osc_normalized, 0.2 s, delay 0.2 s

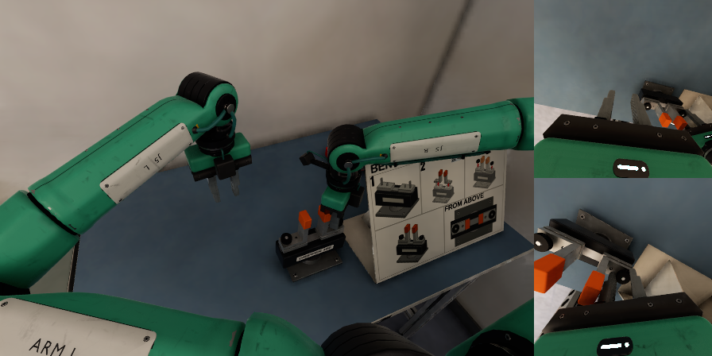R 460 238 119, -3 -7 -100, 92 -39 0, 25. L 408 484 232, -2 -2 -100, 56 -83 0, 30. Base. Camera 40 334 648, 71 12 -70, 15 -99 -2

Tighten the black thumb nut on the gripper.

[0.000, 0.000, 0.000, 0.000, 0.000, 0.000, 0.28, 0.000, 0.000, 0.000, 0.000, 0.000, 0.000, 0.45, 0.000, 0.000, 0.000]
